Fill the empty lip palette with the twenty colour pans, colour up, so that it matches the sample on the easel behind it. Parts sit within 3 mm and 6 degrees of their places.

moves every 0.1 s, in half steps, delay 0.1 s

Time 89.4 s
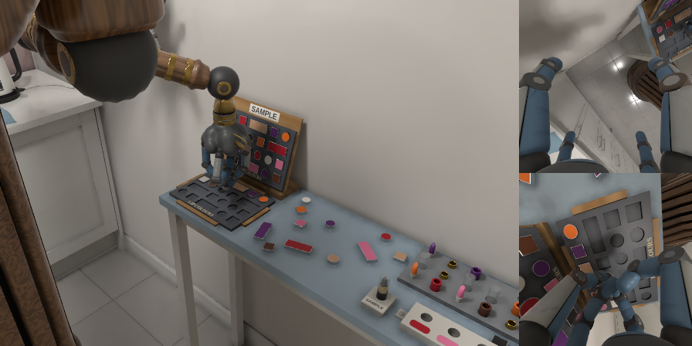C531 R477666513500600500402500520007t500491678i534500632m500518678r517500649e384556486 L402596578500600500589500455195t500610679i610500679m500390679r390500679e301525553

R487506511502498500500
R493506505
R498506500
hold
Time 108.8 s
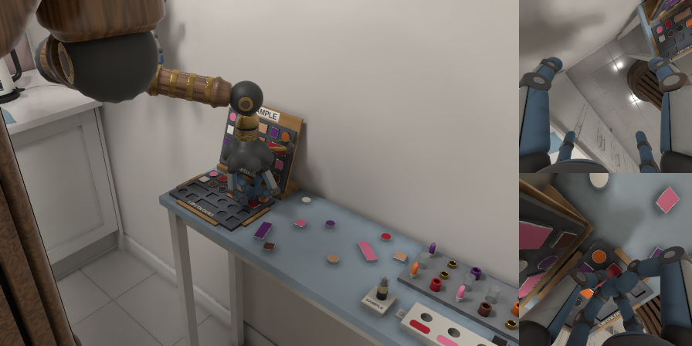C531 R492670499501600500434500424007t500490679i534500632m500517678r517500649e392574487 L403596578500600500589500455195t500610679i610500679m500390679r390500679e301526553

hold
Rt500496500m500503500
hold
Rt500495500
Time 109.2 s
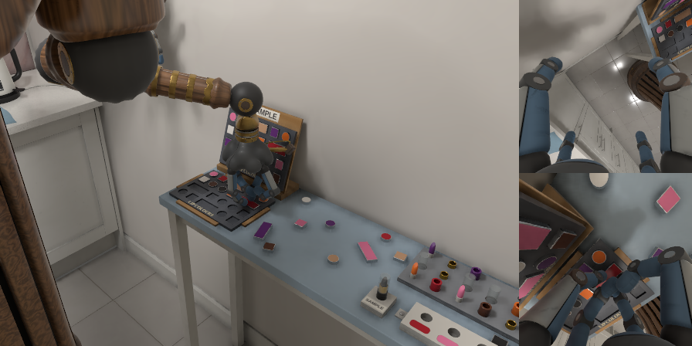C531 R492671499501600500434501424008t500490678i534500632m500518678r517500649e392574487 L403596578500600500589500455195t500610679i610500679m500390679r390500679e301526553

Rt500495501m500503500
Rt500495501m500503500
Rt500495500
Rt500495500
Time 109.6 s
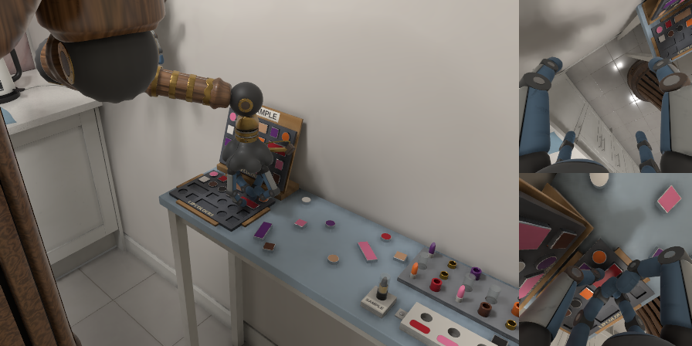C531 R492671500501600500435501424018t500484679i534500632m500522678r517500649e392574487 L403596578500600500589500455195t500610679i610500679m500390679r390500679e301526553

Rt500495500m500500501
hold
Rt500498500
hold
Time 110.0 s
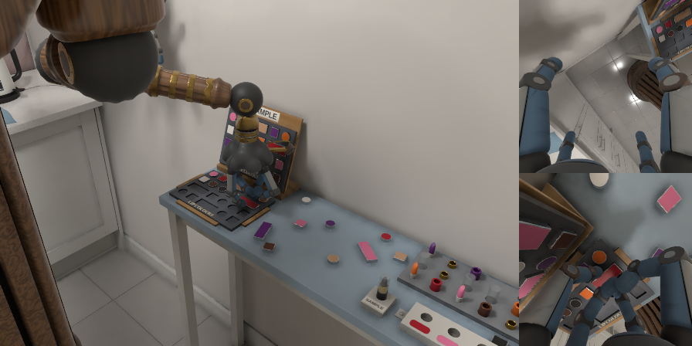C531 R492671500501600500435501424024t500479679i534500632m500523679r517500649e392574487 L403596578500600500589500455195t500610679i610500679m500390679r390500679e301526553

hold
R503492494500502500500
R503484492500506500500
R503478488500510500500
R506478485500516500500
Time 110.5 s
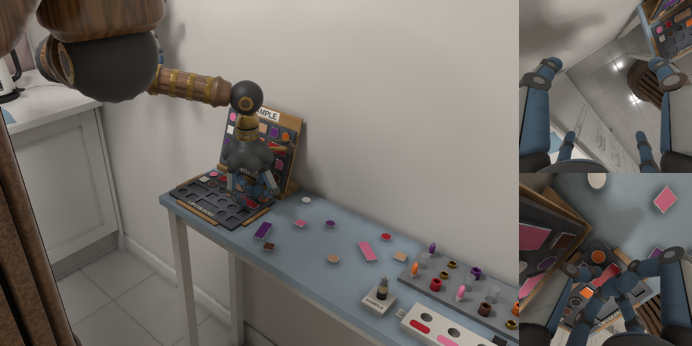C531 R492669499501600500433500426025t500478679i534500632m500522679r517500649e392573488 L403596578500600500589500455195t500610679i610500679m500390679r390500679e301526553

R508480481500522502500
R509482475500528502500
R510484469500532500500
R510486467500536500500e509486509
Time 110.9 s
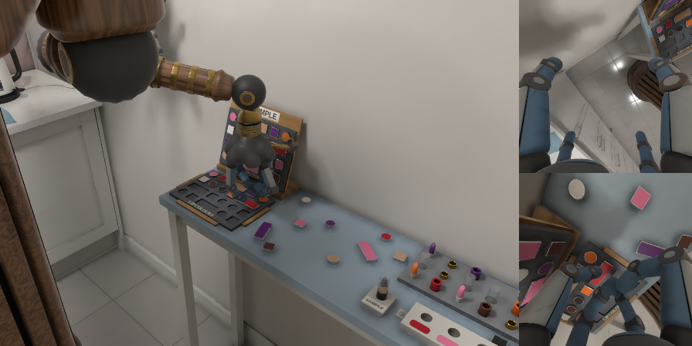C531 R494665495500600500422500438025t500478679i534500632m500522679r517500649e393569490 L402596578500600500589500455195t500610679i610500679m500390679r390500679e301526553

R512488467500536500500e513490510
R512492467500536500500
R512496467500538500500
R510498467500538500500
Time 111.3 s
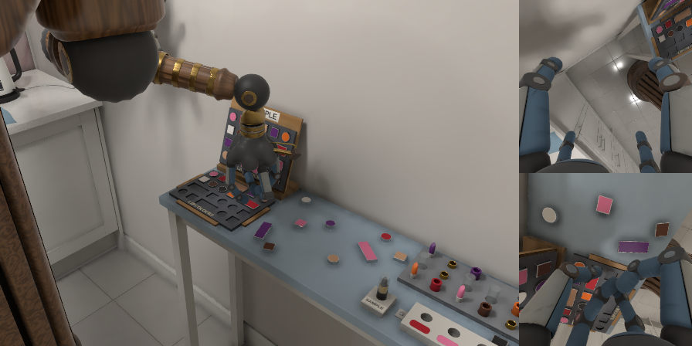C531 R496662488500600500407500462025t500478679i534500632m500522679r517500649e396565492 L402596578500600500589500455195t500610679i610500679m500390679r390500679e301525553

R510498467500536500500
R512498467500536500500
R512500467500536500500
R510502467500538502500
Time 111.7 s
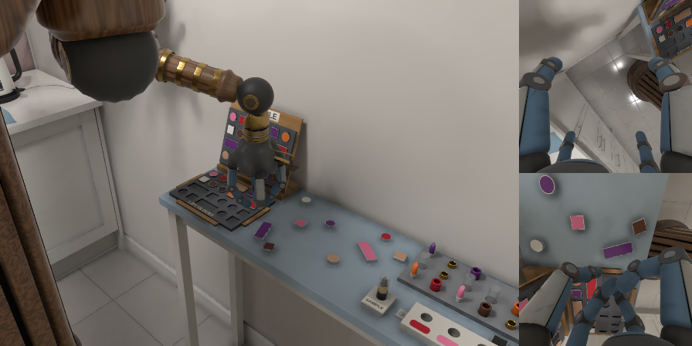C531 R499662482500600500400500490025t500478679i534500632m500522679r517500649e400562495 L403596578500600500589500455195t500610679i610500679m500390679r390500679e301525553

R510502467500538502500
R512502467500536500500
R510504469498532500500
R507504475498526500500
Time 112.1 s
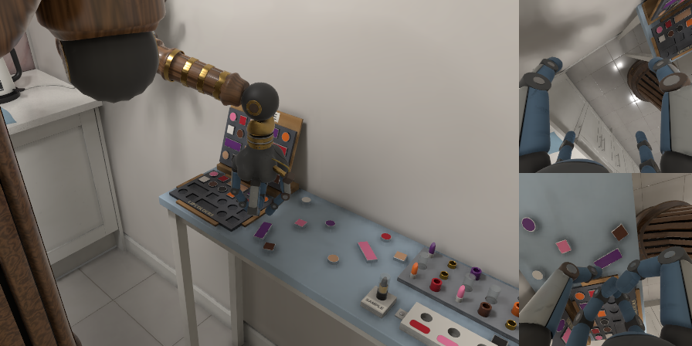C531 R501663475500600501402500520025t500478679i534500632m500522679r517500649e405560498 L403596578500600500589500455195t500610679i610500679m500390679r390500679e301525553

R506504481500520500500
R506506485500514500500e508508503
R503506490500510500500
R501504494
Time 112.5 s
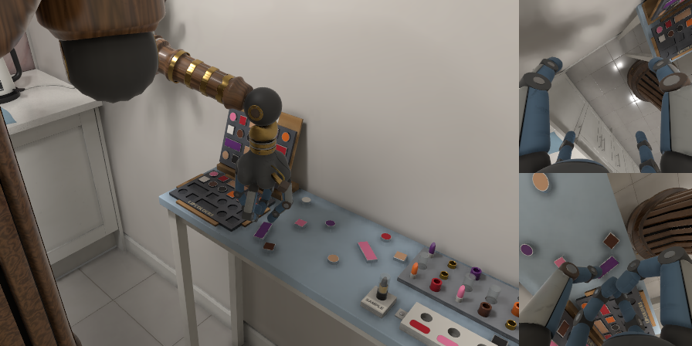C531 R502664471500600500407500536025t500478679i534500632m500522679r517500649e409560499 L403596578500600500589500455195t500610679i610500679m500390679r390500679e301526553

hold
R500500496500500500500
hold
hold
R502512498
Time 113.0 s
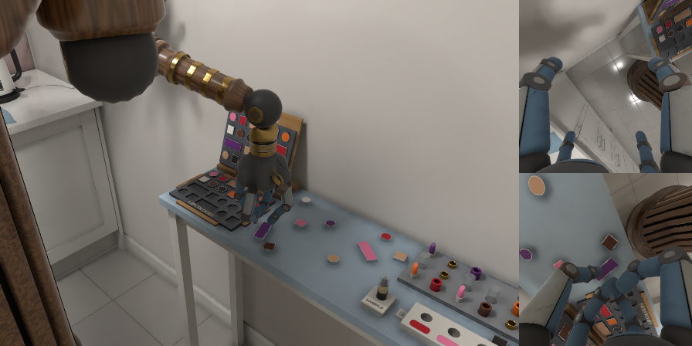C531 R502664470500600500407500538025t500478679i534500632m500522679r517500649e409560499 L403596578500600500589500455195t500610679i610500679m500390679r390500679e301526553

R502524500
R502528500500502500500
R502528498
R502522496
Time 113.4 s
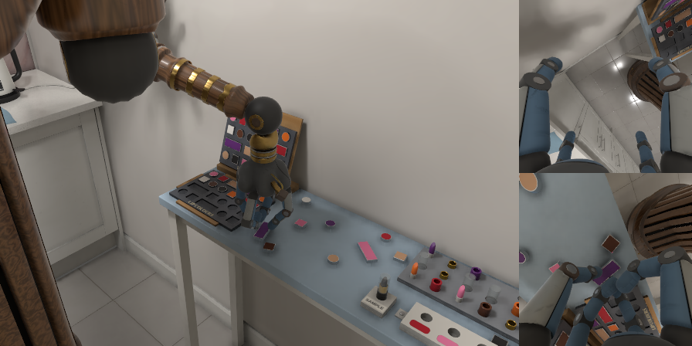C531 R502670471500600500408500538025t500478679i534500632m500522679r517500649e409563499 L403596578500600500589500455195t500610679i610500679m500390679r390500679e301526553

R502512498
R500506498
hold
hold
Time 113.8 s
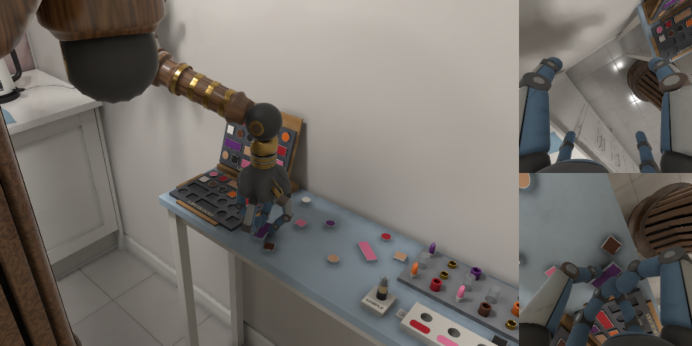C531 R503672471500600500408500539025t500478679i534500632m500522679r517500649e410565499 L403596578500600500589500455195t500610679i610500679m500390679r390500679e301526553

hold
Rt500506499m500495498
hold
Rt500506499m500495498
Rt500506499m500495499
Rt500506499
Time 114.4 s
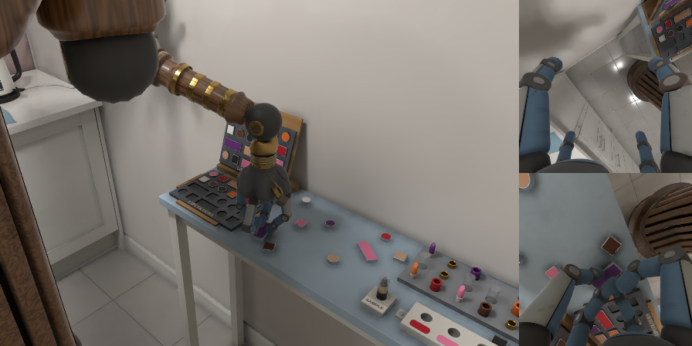C531 R502672471500600500408500539016t500483678i534500632m500519677r517500649e410565499 L403596578500600500589500455195t500610679i610500679m500390679r390500679e301526553

Rt500506499
Rt500506499
Rt500506499
R500502498t500507498
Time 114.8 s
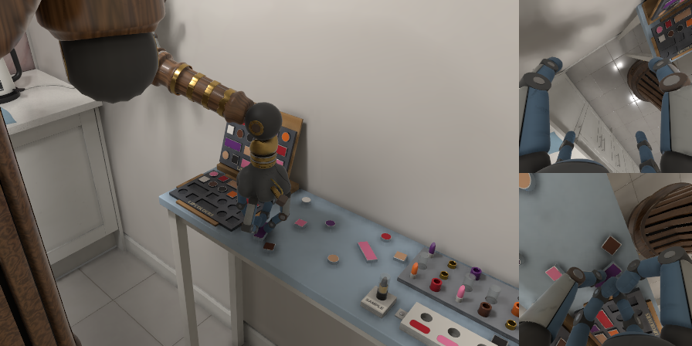C531 R503672471500600500408500539008t500489678i534500632m500517678r517500649e410565499 L402596578500600500589500455195t500610679i610500679m500390679r390500679e301526553

Rt500508497
hold
hold
R500500498
R500496498
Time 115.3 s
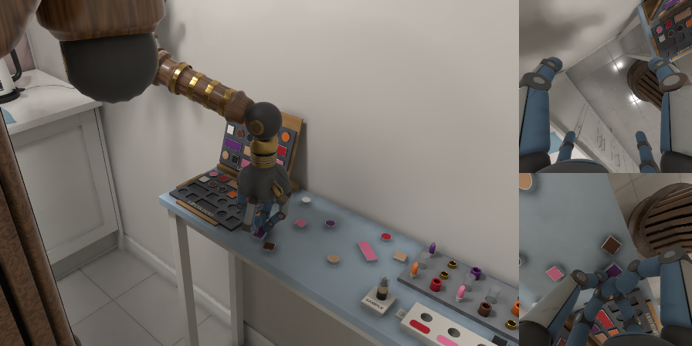C531 R503672470500600500408500539007t500492678i534500632m500518678r517500649e410564499 L403596578500600500589500455195t500610679i610500679m500390679r390500679e301526553

R498492498
R498486500502498500500
R493482505500492500500t500506497
R486480513500488500500
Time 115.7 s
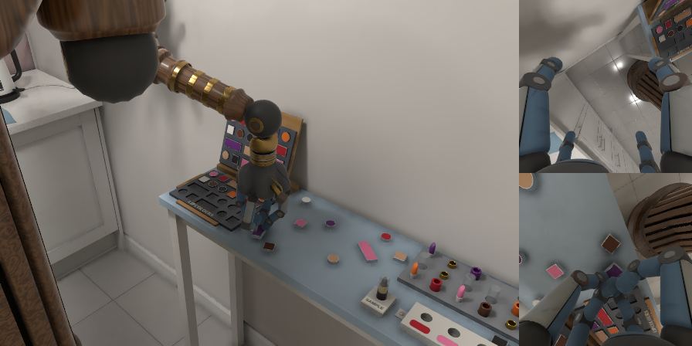C531 R502670471500600500407500538007t500493678i534500632m500520679r517500649e409563499 L403596578500600500589500455195t500610679i610500679m500390679r390500679e301526553

R480482520500484500500m500494497
R475484523500480500500m500493496
R471486529500476500500t500506497
R466490534500474500500
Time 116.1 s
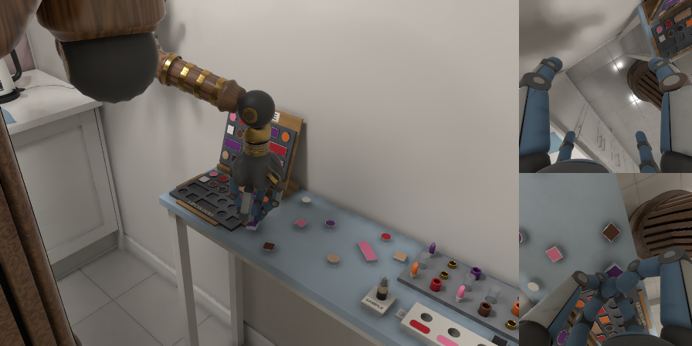C531 R498666475500600500404500526007t500494678i534500632m500521680r517500649e403560497 L402596578500600500589500455195t500610679i610500679m500390679r390500679e301526553

R461494540500470500500
R457496543502466500500
R455498545502464502500
R455500545500466502500
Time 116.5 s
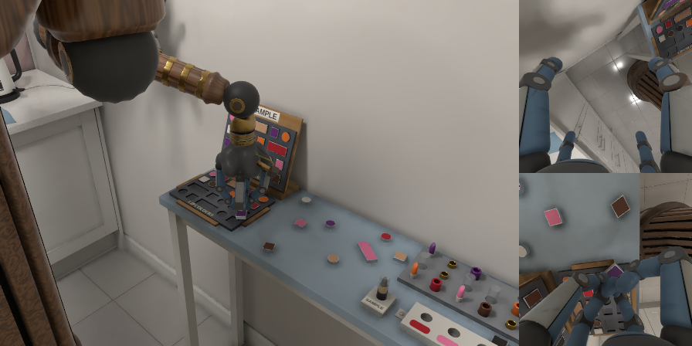C531 R489664484500600500400500503007t500495678i534500632m500521680r517500649e392558491 L403596578500600500589500455195t500610679i610500679m500390679r390500679e301526553

R457500543500466500500e457506469
R457500543502466500500
R457500543502466500500
R457498545502466500500
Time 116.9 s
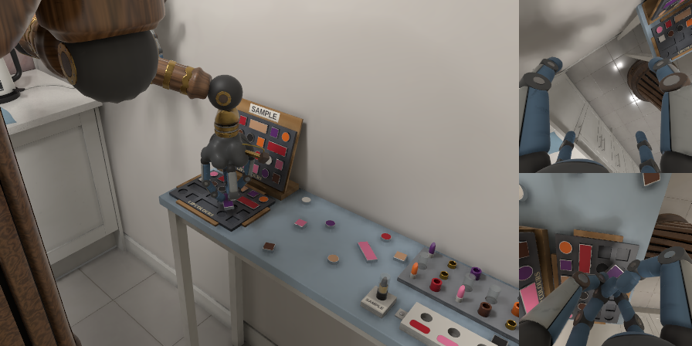C531 R479665495500600500403500476007t500495678i534500632m500521680r517500649e382558484 L403596578500600500589500455195t500610679i610500679m500390679r390500679e301526553

R457498543500466500500
R455498543500466500500
R457500543502466500500
R457500541502466500500
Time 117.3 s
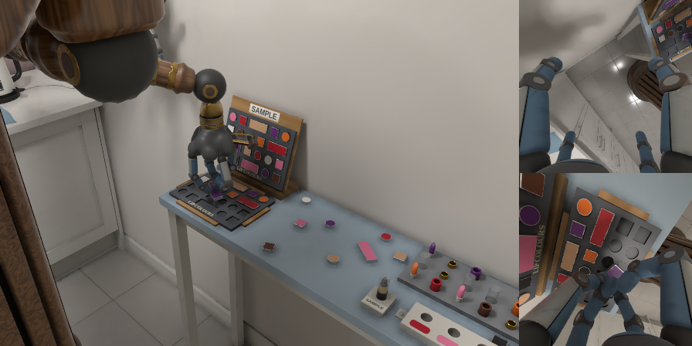C531 R469664505500600500413500451007t500495678i534500632m500521680r517500649e375558478 L403596578500600500589500455195t500610679i610500679m500390679r390500679e301526553

R461502538500468500500
R468504535500474500500
R475506525502480502500
R480506518502484502500
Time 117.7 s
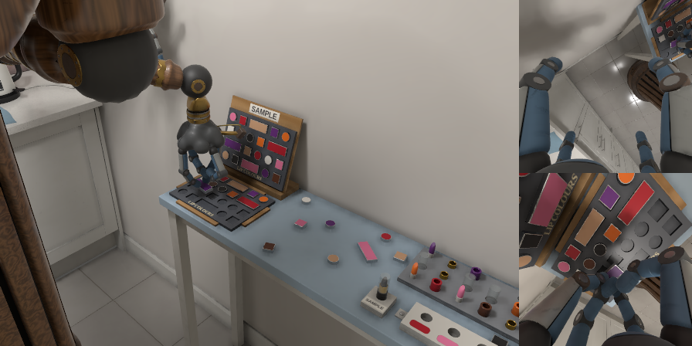C531 R460665514501600500427500432007t500495678i534500632m500521680r517500649e371558474 L402596578500600500589500455195t500610679i610500679m500390679r390500679e301525553

R486506513502490500500
R493506507502492500500
R496506502
R498504500
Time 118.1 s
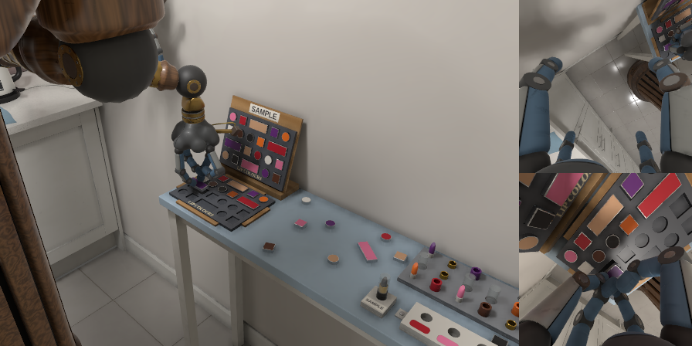C531 R456667518500600500434500425007t500495678i534500632m500521680r517500649e370559473 L403596578500600500589500455195t500610679i610500679m500390679r390500679e302525553

R500502498500500500500
hold
hold
hold
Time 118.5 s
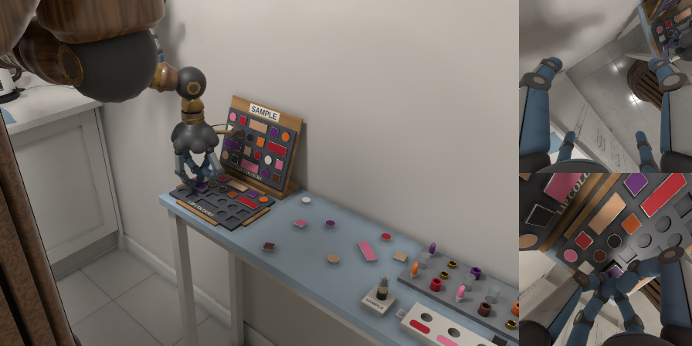C531 R456668518500600500434500425007t500495678i534500632m500521680r517500649e370560473 L403596578500600500589500455195t500610679i610500679m500390679r390500679e301525553

R504500500498500502500
R506504503496500504500
R504508500
R502510498
